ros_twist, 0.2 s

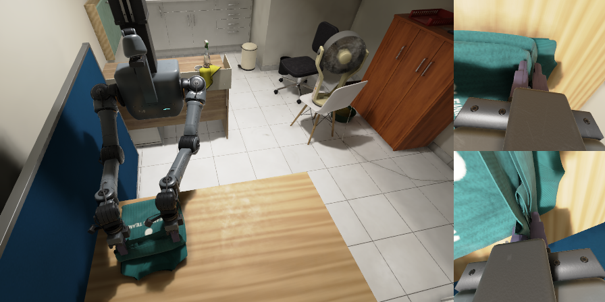R 765 -147 869, 35 2 -94, 93 6 35, 9. L 749 69 869, 35 2 -94, 93 6 35, 10. Base. Camera 1136 218 1838, -66 12 -75, 17 98 1

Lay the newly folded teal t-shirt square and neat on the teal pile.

right_twist: {linear: {x: 0.004, y: 0.004, z: -0.008}, angular: {x: -0.03, y: 0.03, z: 0.00}}
right_gripper: {position: 0.007}
left_twist: {linear: {x: 0.005, y: -0.002, z: -0.010}, angular: {x: 0.00, y: 0.00, z: 0.00}}
left_gripper: {position: 0.007}
cmd_vel: {linear: {x: 0.000, y: 0.000}, angular: {z: 0.00}}
